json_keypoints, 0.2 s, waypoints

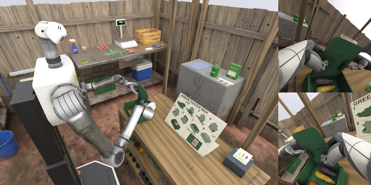R 590 62 1027, -12 88 -47, 99 13 0, 13, tips 17 42 130, 24 69 133, 7 73 134, -12 76 131. L 596 195 1034, 1 -89 -46, -100 0 -1, 1, tips 19 -48 129, 25 -65 134, 6 -65 133, -11 -64 131. Base. Camera 124 -809 1822, 35 74 -57, 90 -43 0
{"right": {"points": [604.6, -43.4, 1083.7, 573.9, 59.4, 1027.4, 606.6, 63.8, 1027.4], "thumb": [17.5, 41.9, 130.2], "index": [23.7, 68.7, 133.4], "middle": [6.7, 73.5, 134.1], "ring": [-11.6, 75.5, 131.5]}, "left": {"points": [595.0, 301.8, 1089.1, 585.7, 195.4, 1033.5, 606.3, 195.5, 1033.7], "thumb": [18.6, -48.1, 129.5], "index": [25.4, -65.0, 134.0], "middle": [5.6, -64.8, 133.3], "ring": [-11.4, -64.2, 131.2]}, "base": [0.0, 0.0, 0.000]}

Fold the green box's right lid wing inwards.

{"right": {"points": [608.4, -38.4, 1082.1, 584.2, 65.2, 1025.8, 604.1, 67.9, 1025.7], "thumb": [15.5, 47.0, 129.1], "index": [23.7, 62.2, 132.0], "middle": [6.8, 70.1, 133.3], "ring": [-11.6, 69.9, 131.5]}, "left": {"points": [594.3, 298.4, 1083.5, 584.3, 192.2, 1027.6, 604.3, 192.2, 1027.6], "thumb": [18.6, -71.3, 117.3], "index": [22.7, -47.2, 127.0], "middle": [5.7, -56.4, 129.7], "ring": [-11.8, -58.4, 129.2]}, "base": [0.1, 0.0, 0.000]}
